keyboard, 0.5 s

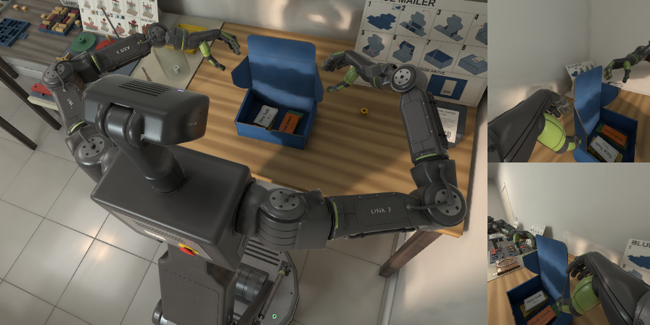R 136 744 665, -71 69 13, -11 -28 95, 50, tips 15 15 124, 21 79 125, 4 79 125, -13 79 121, -27 82 109. L -152 760 793, 58 74 -34, -75 31 -58, 50, tips 15 -14 125, 21 -79 126, 4 -79 125, -12 -80 122, -27 -82 109. Base. Camera 1866, -12 87 48, 99 14 0

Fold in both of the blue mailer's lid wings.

R> d15 f31 w44 k13 e19 j21 L> d18 f36 w24 k24 q20 l7 x1
